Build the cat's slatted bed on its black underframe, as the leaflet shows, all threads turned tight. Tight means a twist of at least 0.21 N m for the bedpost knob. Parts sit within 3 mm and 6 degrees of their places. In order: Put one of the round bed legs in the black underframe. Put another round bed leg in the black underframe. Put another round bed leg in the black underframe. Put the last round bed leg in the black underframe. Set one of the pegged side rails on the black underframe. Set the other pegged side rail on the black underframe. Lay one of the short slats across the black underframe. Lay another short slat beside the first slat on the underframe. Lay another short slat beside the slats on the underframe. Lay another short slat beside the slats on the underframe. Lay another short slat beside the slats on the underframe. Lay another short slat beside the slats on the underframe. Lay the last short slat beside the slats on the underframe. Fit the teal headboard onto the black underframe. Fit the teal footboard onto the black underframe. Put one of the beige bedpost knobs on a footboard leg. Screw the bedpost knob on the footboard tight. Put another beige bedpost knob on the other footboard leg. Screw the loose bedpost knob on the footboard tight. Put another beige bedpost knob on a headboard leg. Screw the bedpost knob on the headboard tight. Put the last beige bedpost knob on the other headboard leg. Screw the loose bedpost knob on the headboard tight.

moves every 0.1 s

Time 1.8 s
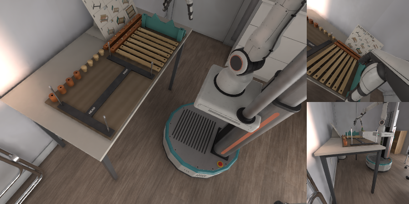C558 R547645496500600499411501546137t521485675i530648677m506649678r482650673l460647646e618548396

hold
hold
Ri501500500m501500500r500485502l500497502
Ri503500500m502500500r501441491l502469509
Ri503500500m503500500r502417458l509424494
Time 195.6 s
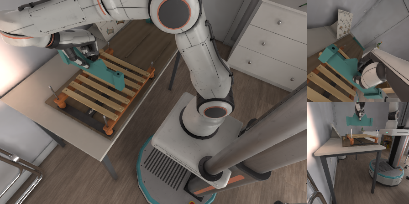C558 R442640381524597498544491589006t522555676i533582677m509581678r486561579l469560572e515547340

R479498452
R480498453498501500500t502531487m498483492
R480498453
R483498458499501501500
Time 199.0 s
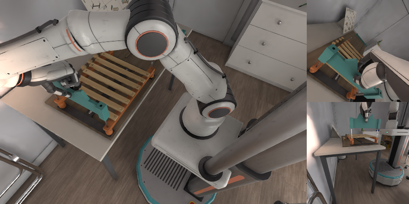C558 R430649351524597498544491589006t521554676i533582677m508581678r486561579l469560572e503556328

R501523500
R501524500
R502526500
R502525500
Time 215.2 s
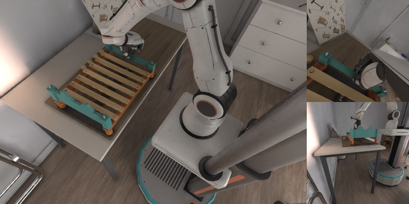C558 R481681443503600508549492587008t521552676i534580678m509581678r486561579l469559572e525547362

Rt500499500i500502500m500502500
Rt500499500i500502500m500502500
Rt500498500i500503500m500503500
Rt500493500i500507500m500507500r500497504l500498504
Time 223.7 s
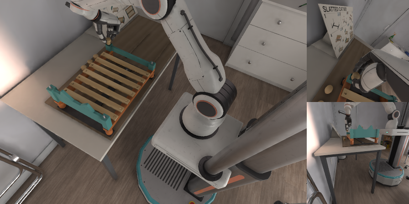C558 R449669460498600500561501579023t520543677i534586678m509588678r486561579l469559572e509563374

R501500500499541498500t503515496m500495498
R501500500499537499500t502509498i499496499m500497499
R501500500499528500500t500501500i500499500m500499500
R501500500499516500500t500499500i500501500m500501500
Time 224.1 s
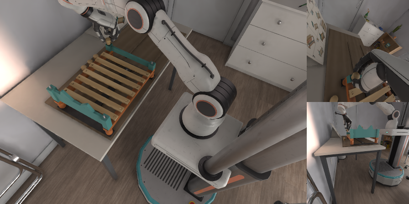C558 R449669460499600500593501537025t520542677i534587678m509589678r486561579l469559572e500581381

R501500500499498500500t500498500i500501500m500501500
R501500500499482500500t501498500i500502500m500502500
R501498499500470500500t500498500i500503500m500502500
R500498498501463500500t500497500i500504500m500504500
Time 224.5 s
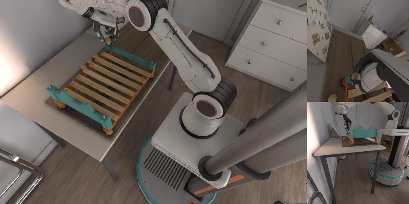C558 R449670461500600499584501555030t520539677i534589678m509591678r486561579l469559572e503574379

R500498498501459501500t500497500m500502500
R500498498501456501500t500499500i500503500r500499502l500499502
R501498498501455501500t501501500r500498506l501498505
R501498498501455501500t502505500i500497500m500497500r500497514l501496512
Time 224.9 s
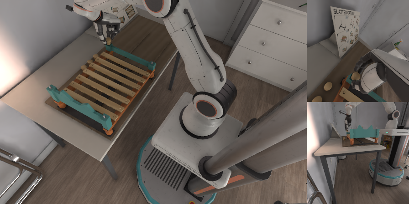C558 R449670460501600499534501594035t520537677i534593678m509593678r486559582l469558574e514558371

R501498498501455501500t501507500i500495500m500495500
R501499498501455501500t501506500i500494500m500495500
R502498499500465502500t500501500i500494500m500495500
R502498500500478502500t500502499i500499499m500498499
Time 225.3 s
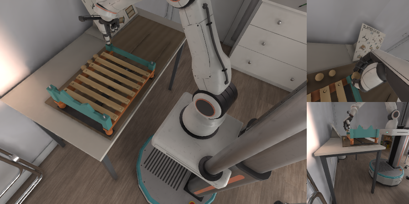C558 R449670459501600499473501596026t522542677i534588679m509589679r486557593l469555584e525550369

R501498500500493502500t500508498i499497498m500497498r500500499l501501499
R500498499500508501500t501514497i499495498m500496498r500500496l501501496
R500498499500523500500t501514497i499494499m500494498
R500498500500535500500t502514496i499493498r500500496l501501496
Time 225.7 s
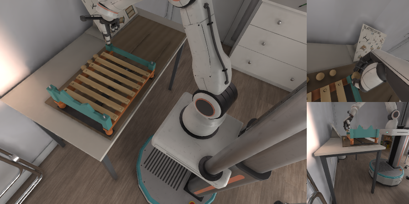C558 R449670459500600498481501598024t521544677i534588678m509590678r486557590l470556581e524550369

R500498501500541500500m500492497r500500496l501501496
R500498501500544499500r500500496
R500498501500545499500t502514496m500493497r500501496l500501497
R501498501500545499500t502515496r500501496l500501497
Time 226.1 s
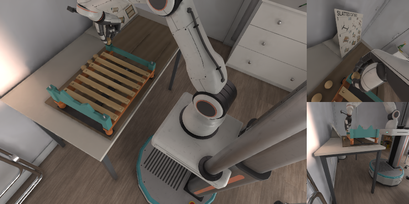C558 R449670460499600499544501590024t521543677i534587678m509588678r486558585l470557577e513559372

R501498501499543499500
R501498501499541498500i499495499r499501496l500501497
R501498501499538499500t502511497i499496499m500496498r500501498l500501499
R501498500499530499500t500503500i500499500m500499500r500500501l500500501
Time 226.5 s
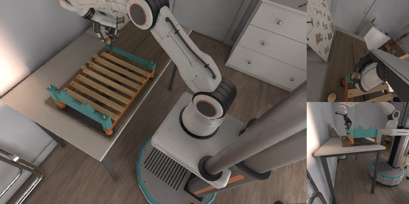C558 R449670460499600500588501548024t520543677i534587678m509589678r486559581l469559573e502576379

R501498500499520500500t500499500i500501500m500501500
R501499500500503500500t500499500m500501500
R501499500500485500500t501498500i500502500m500501500
R501498499500472500500t501498500i500503500m500502500
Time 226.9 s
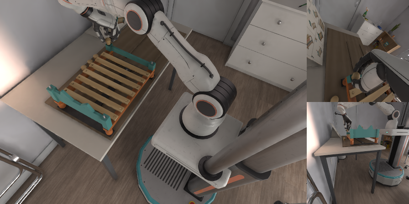C558 R449670461500600500591500542028t521541677i534588678m509591678r486558583l469558575e501579381

R501498499500464500500t500496500i500504500m500504500
R500499498501459500500
R500499498501457501500t500499500r500500501l501499501
R501498498501456501500i500501500r500500504l500499502
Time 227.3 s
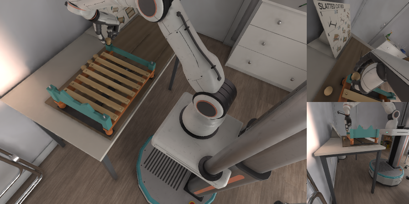C558 R449670460500600499553501585035t521537677i534592678m509594678r486558583l469558575e510562373

R501498498501455501500t501504499i500499500m500498499r499499510l501498509
R501499498500454501500t501508499i500495500m500494499
R501499498500455501500t500506500
R502498499501463502500t500500501i500495500m500496500r500500502l500500502
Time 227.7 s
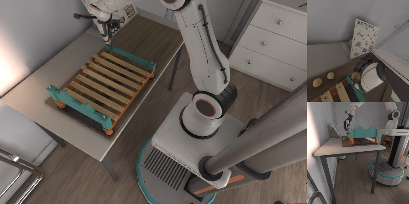C558 R449670460502600499487502599026t522542677i534589678m509590678r485557593l470556584e523551369

R502498500501475502500t499500500i499500500m499500500
R501498500500491502500t500506498i499498499m500498499r500500499l500500499
R501499499500505501500t501512496i499496498m500496498r500500496l501500496
R501499499500520501500t501514496i499494498m500494498
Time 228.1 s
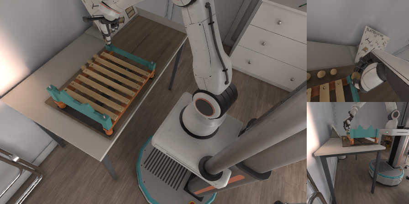C558 R449670459500600499469501595025t521543676i534588678m509590678r486557592l470556583e526549369

R500498500500533500500r500500496l501501496
R500498501500541500500t502512497i499493499r500500496l501501496
R500498501500544499500r500501496
R500498501500545499500r500501496l500501497
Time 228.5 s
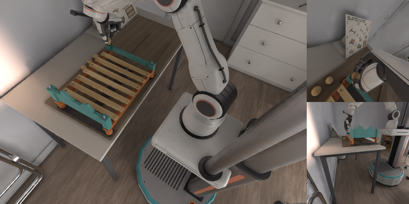C558 R449670460499600499525501597024t521543676i534587678m509589677r486557587l470557578e517555370

R500499501499545499500i499495498r500501496l500501497
R501499501499544499500
R501498501499541499500r500501496l500501497
R501498501499539499500t502511498i499496499m500496499
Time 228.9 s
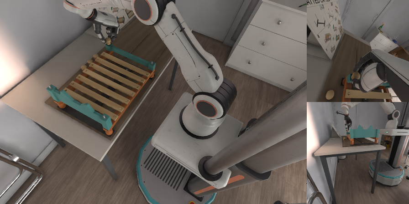C558 R449670460499600500579501562024t521543676i534587678m509589677r486558583l470558574e505570377

R501499501499532499500t501504499i500498499m500498499r499500500l501500500
R501499500499523500500t500499500i500501500m500501500r500499502l500499502
R501499500499513500500
Rt501498500i500502500m500502500l500500501
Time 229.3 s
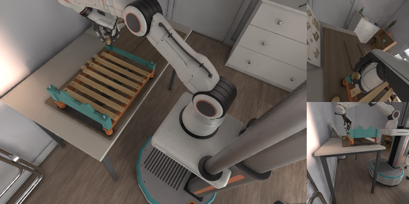C558 R449670460500600500595500530027t520541677i534588678m509590678r486558583l469558575e499584383

Rt501498500i500503500m500502500
Rt500497500i500503500m500503500
R501499499500499500500t500499500i500504500r500500502l501499502
R501499499500493500500r500499503l500500503
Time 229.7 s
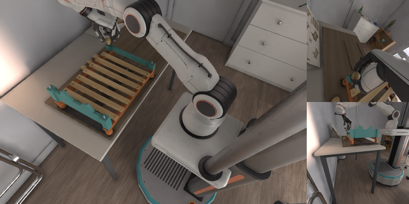C558 R449670460500600499595500530033t520539677i534592678m509593678r486558584l469558576e499585383

R501499500500484500500t501500500l500500504
R501499499500474500500r500500503l500500504
R501498499501466501500r500500503
R500498498501460501500m500501500r500500503l500500502
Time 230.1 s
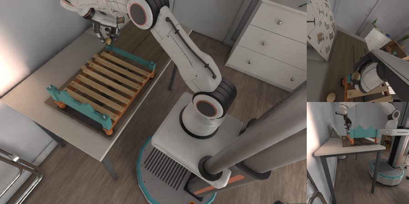C558 R449670461500600499578501562034t521539677i534593678m509594678r486557588l469557581e504572377

R500498498501458501500r500500503l500500502
R500498498501456501500r500500503
R501498498501455501500r500500503
R501498498501455501500t500505500i500496500m500495500r500500503l501498502
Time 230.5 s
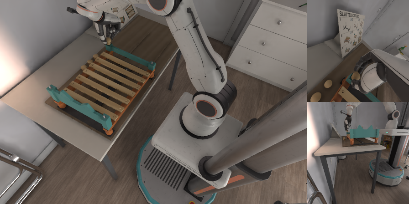C558 R449670460501600499524501597034t521539677i534593678m509594678r486557592l469557582e516556370

R502498498501455501500
R502498499501461502500t500505500i500496500m500495500
R501498499500472502500t500499500i500496500m500499500
R501498500500486501500
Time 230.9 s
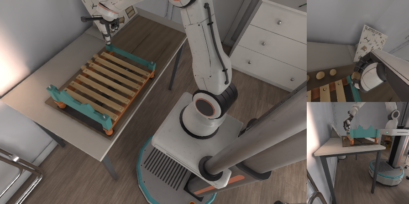C558 R449670459501600499469501595027t522542677i534589678m509590678r486557594l470555584e526549369

R501498500500502501500t500503499i499500500m500498499
R501499500500518501500t501510498i499499499m500496498r499501497l501501498
R500499500500531500500t501514497i499496499m500493498r500500496l501501496
R500499500500539500500t501514497i499494498m500493498r500500496
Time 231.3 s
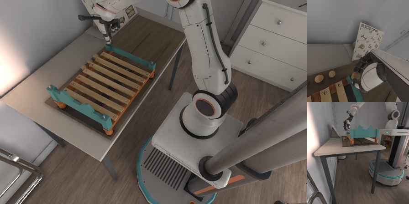C558 R449670460500600499489501599025t521543676i534589678m509589678r486557591l470556582e523551369

R500499501500544499500r500500496l501501496
R500499501500545499500i499494498m500493497r500500496l501501497
R501499501500545499500t502514496r500500496l500501497
R501499501500545499500i499495499r500501496l500501497
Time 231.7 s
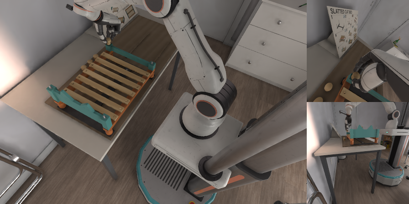C558 R449670460499600499553501585024t520543677i534587677m509588678r486557586l470557578e511561372

R501499501499542499500
R501499501499539499500t503513497i499496499m499494498r500500497l500501498
R501499501499533499500t501506499i500498499m500497499r500500499l500500499
R501499500499526499500t500499500i500500499m501500500r500500502l500499501
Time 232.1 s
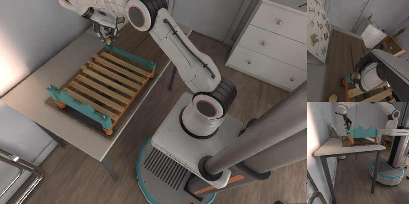C558 R449670460499600500590501543024t520543677i534587678m509589678r486557583l469558575e501579380

R501499500499510500500t500499500i500501500m500501500r500500502
R501500500499492500500t500498500i500502500m500501500
R501499499500477500500t500498500i500503501m500502500
R501499499501467500500t500497500i500503500m500503500
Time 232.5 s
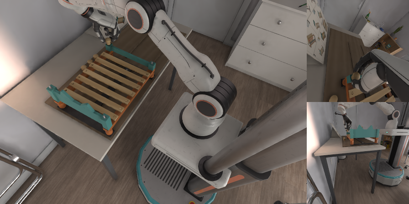C558 R449670461500600499588500548029t520540677i534589677m509591678r487557585l469557576e501577380

R501498499501461501500
R500498498500458501500
R500498498501456500500t501500500i500502501m500501500r500500503l500500502
R501498498501455501500r499501505l500500504
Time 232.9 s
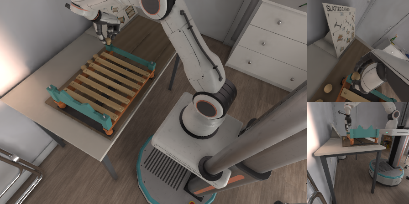C558 R449670460501600499543501590034t520538677i534592678m509593678r487557586l469557577e512560372

R501499498501455501500t501507500i500497501m500495500r499500508l501498508
R502499499501455501500i500494500
R501498498501459502500t501506500i500493500m500494500
R501498499500470502500t500500499i500493499m500499499
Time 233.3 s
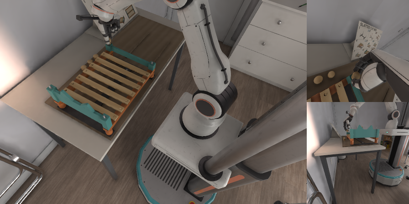C558 R449670459501600499480501598026t521542677i534589679m509590679r486557594l470555585e524550369

R501498500500483502500t500505499i499497499m500497499
R501498500500499501500t500510497i499495498m499494497r500501497l500501497
R501498500500514501500t501515497i499495498m499493498r500500496l501500496
R501498500500528500500t501512497i499495498m500494498r500500496l501501496
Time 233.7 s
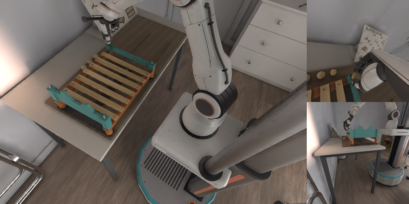C558 R449670460500600499474501597024t521543677i534587678m509589678r486558591l470556582e525550369

R501498500500538500500t501513497i499495498m500494498r500500496l501501496
R500499501500543499500t501514496i498493498m500493497r500500496
R501498501500544499500m499492497r500501496l500501497
R501498501500544499500r500501496l500501497
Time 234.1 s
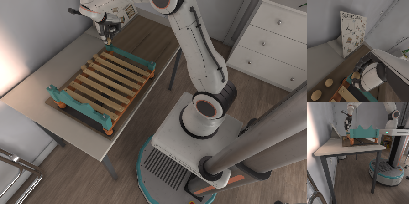C558 R449670460499600499535501594024t521543677i534587678m509589678r486557586l470557578e515557371

R501498501499544499500t502515496i499494498r500501496l500501497
R501499500499543499500
R501498501499541499500m500494498r500501496l500501497
R501498500499536499500t501508498i499497499m500497499r500500499l500500499
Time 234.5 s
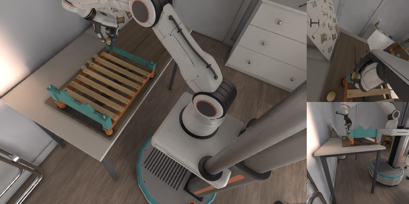C558 R449670460499600500584501555024t521543677i534587678m508588678r486558582l469558574e503573378

R501499500499527499500t500499500i499500500m500499500r500500502l500500501
Ri500501500m500501500
R501499499499495500500t500498500i500502500m500501499
R501499499499480500500t500498500i500502500m500502499
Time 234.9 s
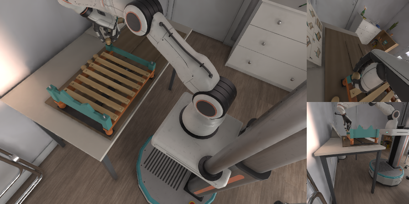C558 R449670461500600500593500537027t521541677i533588678m508590678r486558584l469558575e500581382

R501499499500468500500t500497500i500503500m500503500
R501499499500461501500t501497500i500505500m500504500r500499503l500499502
R501498498501459501500t501499500r500499506
R501498498501457501500r500499506l501497505
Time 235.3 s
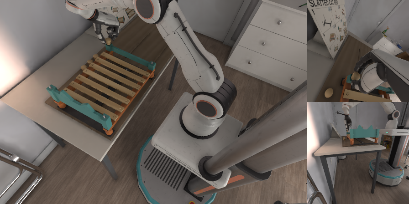C558 R449670461500600499560501580035t521538677i533593678m508594678r486557587l469558577e509564374

R500499498501456501500r500500506l501498505
R501498498501455501500t500506500i500497500m501497500r500500505l501499506
R501498498501455501500t500507500i500495500m501495500
R501498499501456501500
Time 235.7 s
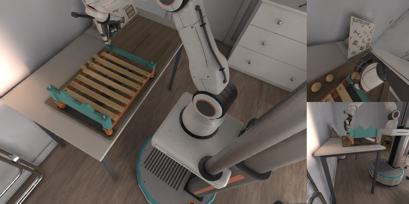C558 R449670460501600499498501600029t521542677i533591678m509592678r486557594l470556584e521552369

R502499499500467501500t500501499i500495500m500495500
R502499500500480502500i500495500m499500500
R501499500500496502500t500505499i500499499m500499499
R501499500500511501500t500511498i500498499m500497499r500500497l500500498
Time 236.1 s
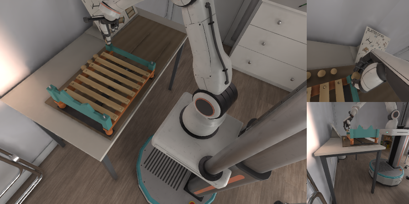C558 R449670460500600499466501594026t522542677i534588678m509590678r486557594l470556584e526549369

R501499500500526500500t501515497i499496498m500494498r500500496l501500496
R500499500500537500500t502515496i499494498m499493497r500500496l501501496
R500499501500543500500r500500496l501501496
R501498501500545499500r500500496l501501497
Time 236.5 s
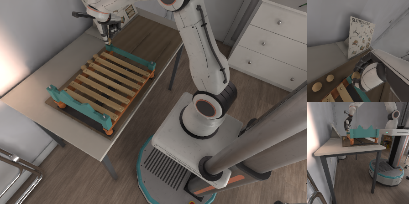C558 R449670460499600499514501599024t521544677i534588678m508589677r486557589l470557580e519554370

R501498501500545498500m500494498r500500496l500501497
R501499502500545498500t502515496r499501496l500501497
R501499502499543499500r499501496l500501497
R501498502499541499500
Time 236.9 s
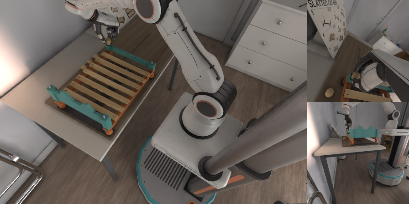C558 R449670460499600500573501569024t521544677i534588677m508589677r486558584l470558576e506568376

R502499501499537499500t501509498i499497499m500497499l500500499
R502499501499528500500t500502500i500499500m500499500r500500501l500500501
R502499501499519500500t500499500i500501500m500501500r500500502
R501499500500509500500t501499500i500502500m500501500
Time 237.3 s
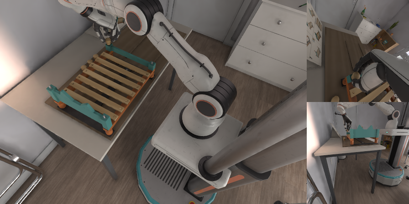C558 R449670460499600499595501532026t520542677i534588678m508590678r486557584l469558576e499584383

Rt501499500i500503500m500502500
Rt501498500i500503500m500503500
Rt501497499m500503499
R502500500499499500500m500501499
